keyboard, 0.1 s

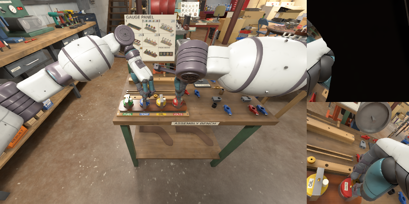R 126 343 425, 0 100 5, 36 -5 93, 9, tips 18 42 153, 34 70 154, 9 73 154. L -45 345 427, 5 100 -3, -71 6 70, 10, tips 21 -41 153, 34 -74 155, 8 -70 153. Base. Head 0 43. Camera 449, 0 68 73, 100 0 0

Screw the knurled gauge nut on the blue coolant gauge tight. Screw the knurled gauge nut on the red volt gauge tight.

R> e3 z3 index 0 1 0 middle 0 2 0 L> w1 e3 x1
